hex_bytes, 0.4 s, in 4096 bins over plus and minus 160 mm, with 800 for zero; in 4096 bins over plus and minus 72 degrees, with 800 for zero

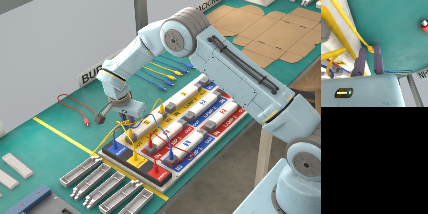R -149 927 1148, 8 99 14, -88 1 48, 20. Base. Camera 1750, -2 61 79, 100 4 0

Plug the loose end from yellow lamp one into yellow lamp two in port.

8008018008087FC800FEE800800800
